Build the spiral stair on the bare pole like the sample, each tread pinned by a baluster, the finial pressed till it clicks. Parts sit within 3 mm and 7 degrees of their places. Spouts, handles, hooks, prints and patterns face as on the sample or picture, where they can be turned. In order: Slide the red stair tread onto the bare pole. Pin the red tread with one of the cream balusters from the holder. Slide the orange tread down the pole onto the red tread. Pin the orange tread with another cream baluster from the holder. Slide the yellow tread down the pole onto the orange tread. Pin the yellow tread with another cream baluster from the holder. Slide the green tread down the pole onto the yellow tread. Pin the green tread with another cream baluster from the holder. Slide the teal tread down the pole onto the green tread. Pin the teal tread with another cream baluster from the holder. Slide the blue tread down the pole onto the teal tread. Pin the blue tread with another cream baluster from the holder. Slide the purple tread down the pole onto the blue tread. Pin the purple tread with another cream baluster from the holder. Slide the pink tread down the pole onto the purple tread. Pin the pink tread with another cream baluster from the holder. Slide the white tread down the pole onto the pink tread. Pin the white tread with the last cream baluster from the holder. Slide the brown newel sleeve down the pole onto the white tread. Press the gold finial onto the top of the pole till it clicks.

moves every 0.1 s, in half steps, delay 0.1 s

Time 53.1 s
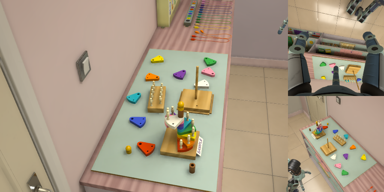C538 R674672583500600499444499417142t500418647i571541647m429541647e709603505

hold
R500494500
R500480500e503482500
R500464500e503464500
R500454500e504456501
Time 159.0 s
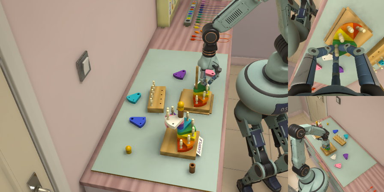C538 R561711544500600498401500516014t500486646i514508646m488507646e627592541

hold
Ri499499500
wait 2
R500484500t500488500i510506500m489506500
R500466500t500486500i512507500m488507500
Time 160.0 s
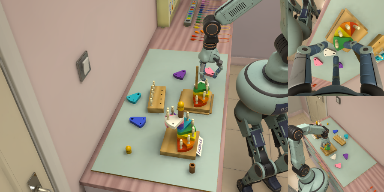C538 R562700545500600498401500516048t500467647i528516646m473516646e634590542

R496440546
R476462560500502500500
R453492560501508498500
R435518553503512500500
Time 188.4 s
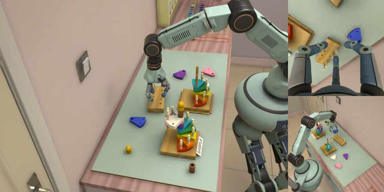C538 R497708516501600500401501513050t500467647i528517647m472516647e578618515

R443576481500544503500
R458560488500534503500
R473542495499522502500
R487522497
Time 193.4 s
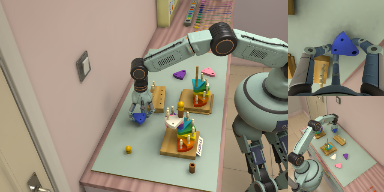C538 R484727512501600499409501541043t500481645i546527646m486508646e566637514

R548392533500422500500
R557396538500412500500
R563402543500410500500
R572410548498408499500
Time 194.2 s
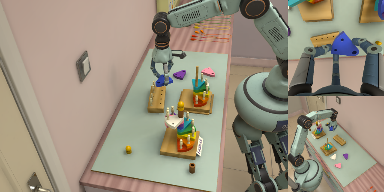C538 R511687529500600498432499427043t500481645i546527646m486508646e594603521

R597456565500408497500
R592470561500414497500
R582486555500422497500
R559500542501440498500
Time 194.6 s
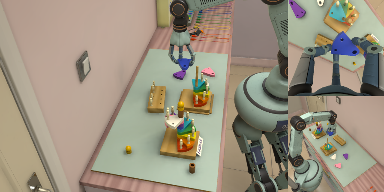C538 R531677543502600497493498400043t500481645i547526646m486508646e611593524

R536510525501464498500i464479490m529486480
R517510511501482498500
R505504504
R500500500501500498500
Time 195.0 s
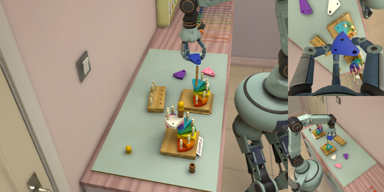C538 R541678549503600498525498403043t500481645i546526646m486508646e617591524

hold
R500502500
R499510502500504497500
R499516502500506497500
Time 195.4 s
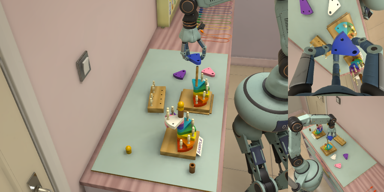C538 R541678549503600499525498403043t500481645i546526646m486508646e617591524

R499518502
R500516500
R501516498
R501518498
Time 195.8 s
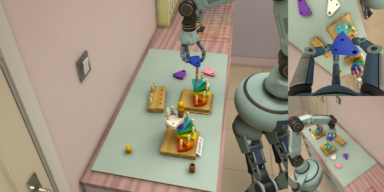C538 R541682550505600499523498403043t500481645i546526646m486508646e615591525

R500524500i464480489m528486480
R500536500
R500554500
R500568500
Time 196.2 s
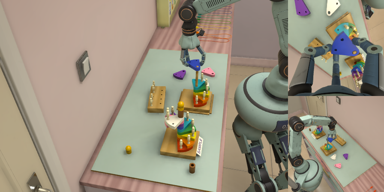C538 R541686550505600499523498403043t500481645i546527646m486508646e614592525

R500572500
R500568500499498502500
R498558499499496502500
R498546499499496502500
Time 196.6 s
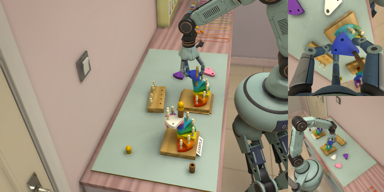C538 R541703550504600498523497403043t500481645i546527646m486508646e608595526

R498528499499496502500
R500516500
R500508500
hold
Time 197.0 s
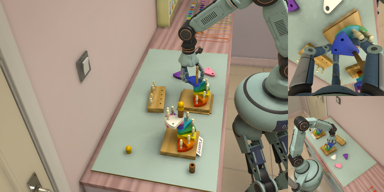C538 R540710549504600497526497403043t500481645i546527646m486508646e604597527

hold
Rt500490500i510506500m494504499
Rt500488499i513508499
Ri515509498m494504499
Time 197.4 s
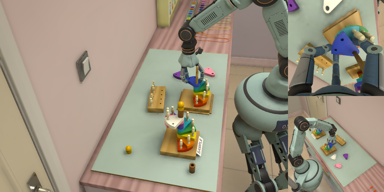C538 R540710549504600497526496403044t500480645i547527646m486508645e604597527

Ri509505499m492504501
Rt500501501i499499500m497501501
Rt500504502i495496501m500500502
Ri494496501
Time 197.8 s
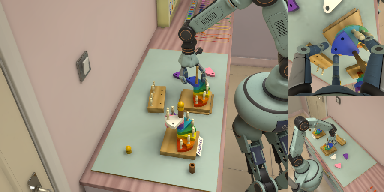C538 R540710549504600497526497403067t500469644i560535645m479512645e604597527

Rm502499501
hold
hold
hold
R500480500
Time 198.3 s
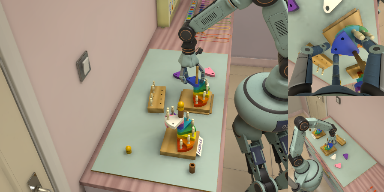C538 R540710549504600497526497403058t500474646i554531646m480511646e604597527

R500458500
R502442501
R500438500
R500460500
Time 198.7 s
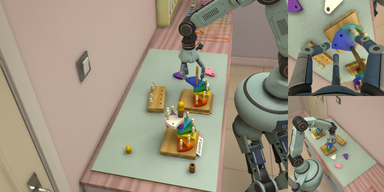C538 R541702550504600497526497403058t500474646i554531646m480511646e608595526

R500486500
hold
hold
R491496511500504500500t500504500i494497500
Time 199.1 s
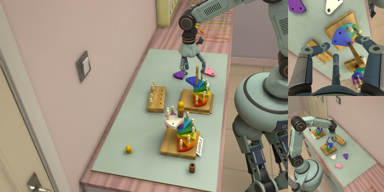C538 R540697550504600497526497403058t500474646i554531646m480511646e610593526

R478490523500510500500i489494500
R458486541500516500500i489494500
R438488550502524501500i489494500
R417500543502528501500i490494500
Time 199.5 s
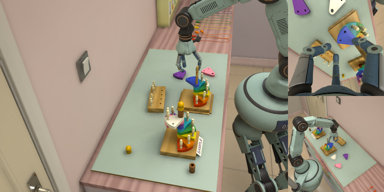C538 R535695554504600497519497402049t500477646i545526646m480511646e606595529

R404514527502528501500i490494500
R399530502502526501500i490494500
R401544475502526504500i490494500
R410552448502528504500i490494500
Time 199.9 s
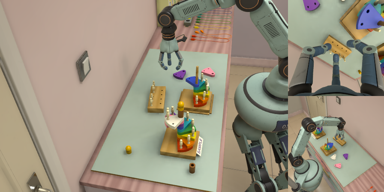C538 R515697560503600498498498400040t500478646i533519647m480511646e591606535

R423554433503528503500i490494500
R441550427503528503500t500503499i498499499m504498499
R455542426500526503500t500507497i495497497m509495496
R472528443500520503500t500501500i498499500m501499500
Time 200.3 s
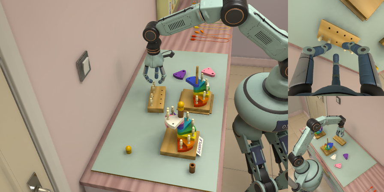C538 R498709547502600499477500403031t500478646i523513646m481511646e578618530

R484516463502512501500t500501500i494497499m503498499
R494508482t500495502i498499502m495503502
hold
R500500500499500502500t500497501
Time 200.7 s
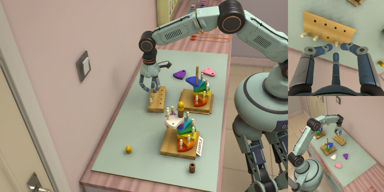C538 R494713538501600500467501406024t500480646i519511646m485509645e574622526

hold
R500502500
R500512500
R500522497
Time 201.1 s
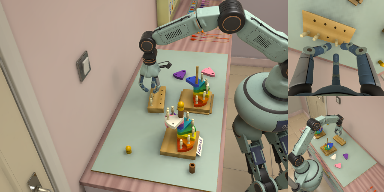C538 R494713538501600500467500406029t500477647i519511647m481511646e575622526

R500532497
R500538500
R500534500
R500526500
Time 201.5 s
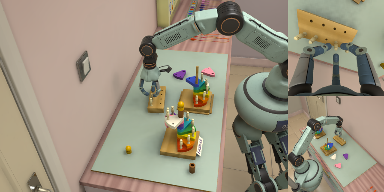C538 R494719538501600500467500406029t500477647i519511647m481511646e573624526

R500516500
R500510500
hold
hold
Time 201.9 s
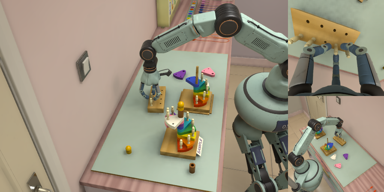C538 R494724538501600500467500406029t500477647i519511647m481511646e572625526

hold
Rt500505500i495497500m504498500
hold
Rt500505500i495497500m504498500
Rt500505500i495497499m504498500
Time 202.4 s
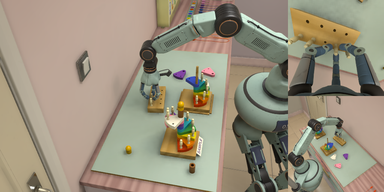C538 R494724538501600500467500406021t500482647i516509647m484510646e572625526

Rt500505500i495497499m504498500
Rt500505500i495497500m504497500
Rt500505500i496498500m504497500
Rt500505500i496498500m504497500
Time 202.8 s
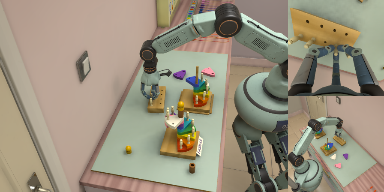C538 R494724538501600500467500406010t500487647i510506647m488507647e572625526

Rt500503499i496498498m504498498
Rt500508495i489493493m511494493
Rt500513492i483489488m518490488
Rt500514491i482489487m518489487
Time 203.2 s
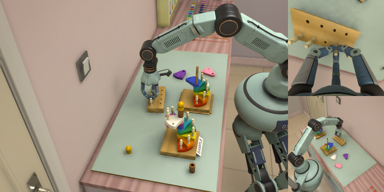C538 R494724538501600500467500406007t500489647i509505647m489507647e572625526

hold
Ri483490488m517490488
Rm517490489
hold
Rt500509495i488494493m511493493
R500492500
R500476500
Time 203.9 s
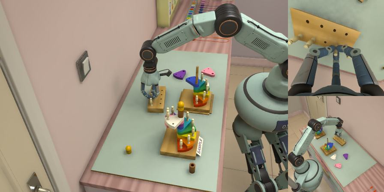C538 R494724538501600500467500406006t500489646i508505646m490506646e572625526

R502456501t500510495m512493493
R506436502
R522420505500502500500
R549414513500504500500
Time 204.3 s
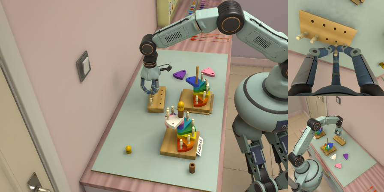C538 R495715538500600500467500406006t500489646i508505646m489506646e575621526

R574416520500506500500
R590424523498506499500i488493492m513492492
R600434527500508497500t500512494i486492491m515491491
R605446528501508498500t500513493i484491489m517490489
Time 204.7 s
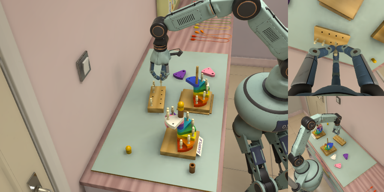C538 R509697542500600499464499407006t500489646i508505646m489506646e590606526

R612456528501508498500t500514493i484490489
R613468530500508497500
R608482530500508497500
R594500524500506497500
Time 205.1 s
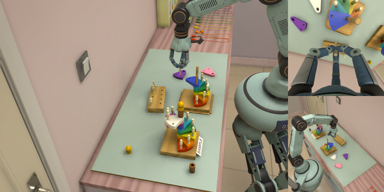C538 R533687548499600499458499409006t500489646i508505646m489506646e610593525

R571518518500506497500
R541528511
R516524506501502498500t500512494i486492492m515491491
R504512501t500509495i489493494m512492493
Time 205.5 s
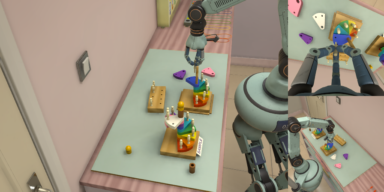C538 R548689552500600499454499411006t500489646i508505646m489506646e621589524

hold
Ri489493493
Rt500510495
R500508500
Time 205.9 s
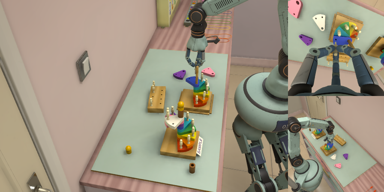C538 R549691553500600499454500411006t500489646i508505646m489506646e621590524

R501520498
R501524498
R500522500
R500520500
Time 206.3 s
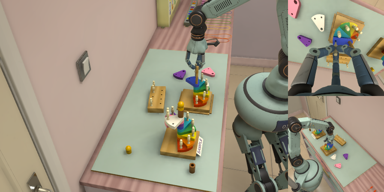C538 R549695552501600499454500411006t500489646i508505646m489506646e619590525

R500518500
R500520500
R500522500t500511494i488493492m513492492
R498524499t500512494i487492492m515491491
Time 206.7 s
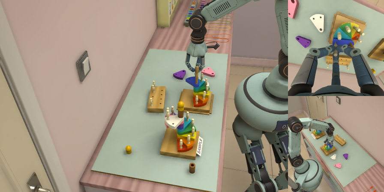C538 R549699552500600500454500411006t500489646i508505646m489506646e617591525

R500524500t500513493i485491490m517490489
R500524500t500514493i484490490
R500522500
R500518500
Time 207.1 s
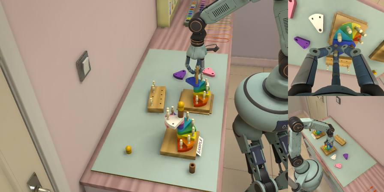C538 R549702552500600500454500411005t500489646i508505645m490506645e616591526

hold
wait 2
Rt500507496i492495495m509494495
Rt500500499i499500500m501500500
Rt500498500i502501500m498501500
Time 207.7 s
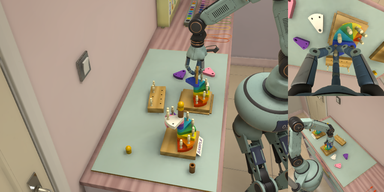C538 R549703553500600500454500411006t500489646i508505646m490506645e615591526

Rt500496500i503502500m497502500
Rt500494500i506504500m495502500
Ri507504500m494503500
Rt500497501i505503501m497501501
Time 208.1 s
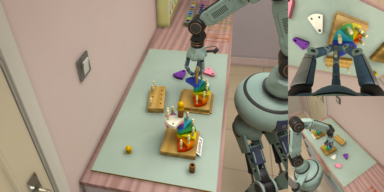C538 R549704553501600499454500411014t500485646i512507646m487508646e615592526

hold
hold
hold
hold
R500484500t500488500i510506500m490506500
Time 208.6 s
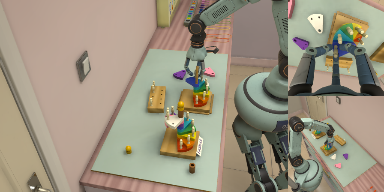C538 R549704552500600499454500411022t500482647i516510647m483509647e615592526

R500466500t500485500i512507500m488507500
R499452504t500488500
R497448513
R490452534
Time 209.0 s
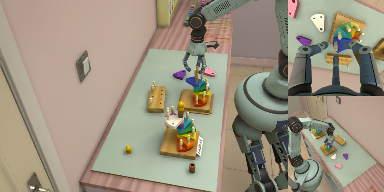C538 R549696553500600499454500411048t500468647i527516647m473515647e618590525

R482464553
R477496572500506497500
R473528582501518498500
R472560583500548500500
